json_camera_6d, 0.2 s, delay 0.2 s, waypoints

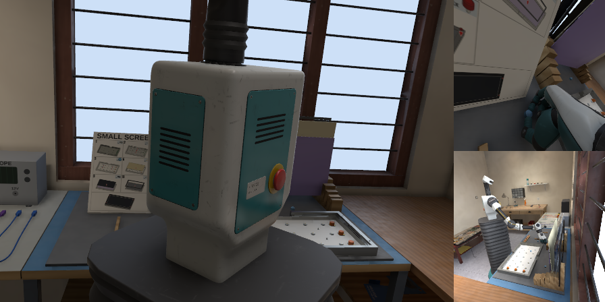R -82 248 1432, -8 96 25, 58 -16 80, 3, tips 18 33 106, 19 59 108, 7 44 65, -9 40 58, -21 41 53. Base. Camera 1433, 8 -96 -25
{"arm": {"position": [-0.082, 0.248, 1.432], "rotation": [-0.813, -0.211, 0.542, 0.576, -0.159, 0.802], "gripper": 0.003, "thumb": [0.018, 0.033, 0.106], "index": [0.019, 0.059, 0.108], "middle": [0.007, 0.044, 0.065], "ring": [-0.009, 0.040, 0.058], "little": [-0.021, 0.041, 0.053]}, "base": [0.000, 0.000, 0.000]}

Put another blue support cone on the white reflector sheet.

{"arm": {"position": [-0.052, 0.200, 1.404], "rotation": [-0.742, -0.228, 0.630, 0.665, -0.135, 0.735], "gripper": 0.000, "thumb": [0.018, 0.038, 0.104], "index": [0.019, 0.054, 0.105], "middle": [0.007, 0.045, 0.063], "ring": [-0.009, 0.041, 0.058], "little": [-0.021, 0.042, 0.051]}, "base": [0.001, 0.000, 0.000]}
